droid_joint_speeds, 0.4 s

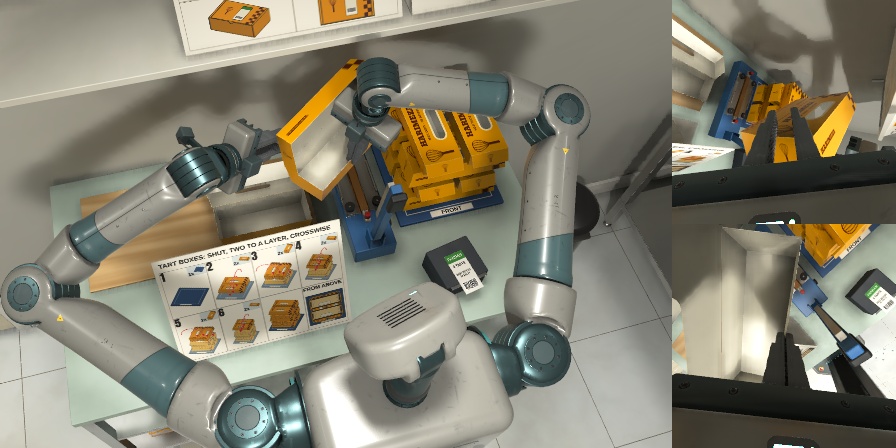R joints 107 28 -82 104 -77 96 130, 573 -74 427, 11 7 -99, -77 -62 -13, 1. L joints 89 48 -64 124 79 -61 120, 611 76 479, 52 -65 -56, 37 -42 83, 22. Torso joints 846. Base. Camera -165 203 1578, 45 -15 -88, -26 -97 3

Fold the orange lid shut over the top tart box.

[0.00, 0.00, 0.00, -0.01, 0.00, 0.00, 0.00, 1.00, 0.03, -0.07, 0.01, 0.12, -0.08, -0.07, 0.20, 0.83, 0.000, 0.000, 0.000, 0.000]
